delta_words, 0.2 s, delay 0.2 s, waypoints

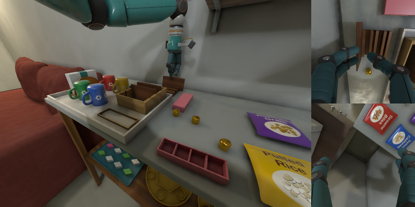R 425 -27 -48, 0 100 -1, -12 1 99, 126, tips 0 -75 146, 12 74 147, -12 74 147. L 82 103 509, -1 100 -1, -53 -1 -85, 15, tips 0 17 145, 12 -15 147, -12 -15 146. Base. Head 44 28. Camera 194, 0 47 88, 100 0 0

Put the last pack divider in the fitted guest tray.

R near 1t500500500i500500500m500500500 L right 8 down 22 away 12 tipleft 1 close 1t500500500i500500500m500500500 B500500500 E500500
